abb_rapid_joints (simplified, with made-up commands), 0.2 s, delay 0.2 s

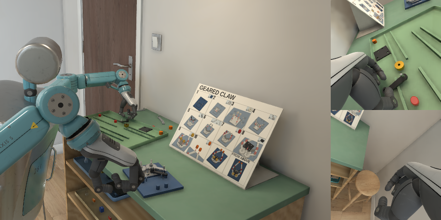R joints 139 83 -81 113 95 -90 23, 490 -392 208, 0 0 -100, 99 15 0, 8, tips 18 30 107, 18 63 108, 6 43 74. L joints 110 100 -88 72 125 -86 -55, 388 595 25, -19 -19 -96, -85 53 7, 11, tips 17 -29 106, 18 -65 107, 6 -43 74. Torso joints 110. Base. Camera 576 -974 574, 0 95 -30, 100 1 5
T_ROB_R: MoveAbsJ [139.4,83.3,-80.8,113.5,94.5,-89.8,23.4], v10, fine, tool0;
T_ROB_R: g_MoveTo 7.9;
T_ROB_R: Set_thumb [17.7,30.4,106.6];
T_ROB_R: Set_index [17.7,63.3,108.0];
T_ROB_R: Set_middle [6.4,43.2,73.6];
T_ROB_L: MoveAbsJ [109.6,100.4,-87.7,72.3,124.7,-86.5,-54.9], v10, fine, tool0;
T_ROB_L: g_MoveTo 10.6;
T_ROB_L: Set_thumb [17.4,-28.7,106.5];
T_ROB_L: Set_index [17.7,-65.3,107.2];
T_ROB_L: Set_middle [6.2,-43.4,74.3];
Set_torso [109.6];
Set_base [0.0,0.0,0.0];

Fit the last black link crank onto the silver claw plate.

T_ROB_R: Set_thumb [17.7,29.7,106.7];
T_ROB_R: Set_index [17.7,63.2,107.9];
T_ROB_R: Set_middle [6.4,43.3,73.9];
T_ROB_L: MoveAbsJ [112.3,101.5,-93.2,74.3,124.5,-83.0,-55.1], v150, fine, tool0;
T_ROB_L: g_MoveTo 10.9;
T_ROB_L: Set_thumb [17.3,-28.0,106.9];
T_ROB_L: Set_index [17.6,-65.4,107.3];
T_ROB_L: Set_middle [6.2,-43.3,74.3];
Set_base [0.2,-0.1,0.0];
